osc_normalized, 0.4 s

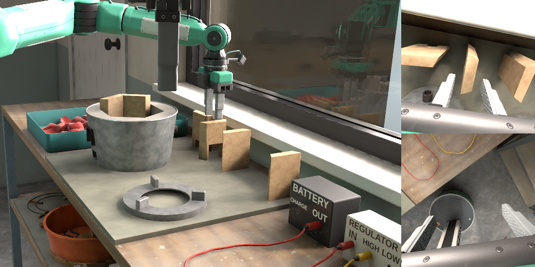R 496 -294 399, 0 0 -100, 0 -100 0, 110. L 637 527 144, 0 0 -100, 42 -91 0, 44. Base. Camera 488 -933 507, 8 96 -28, 100 -7 3

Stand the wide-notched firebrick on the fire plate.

[0.000, 0.000, 0.000, 0.000, 0.000, 0.000, -1.00, 0.020, -0.008, -0.147, 0.000, 0.000, 0.000, 0.21, 0.000, 0.000, 0.000]
